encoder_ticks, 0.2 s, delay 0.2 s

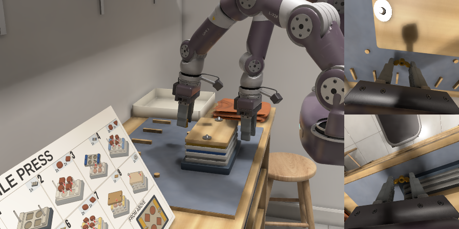R joints -22 9 38 120 0 13 33, 305 -89 65, 0 0 -100, 19 98 0, 39. L joints -29 36 22 75 -5 40 29, 499 -43 108, 13 -1 -99, 7 100 0, 39. Torso joints 681. Base. Camera 151 1191 548, 29 -91 -31, -95 -30 -1
1792,2152,2477,3408,2048,2200,2426,39,1714,2452,2299,2904,1991,2507,2374,39,681,0,0,2048

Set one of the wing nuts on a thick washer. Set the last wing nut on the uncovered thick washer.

1812,2078,2356,3390,2047,2418,2370,33,1772,2233,2349,3112,1990,2475,2354,33,680,0,0,2048
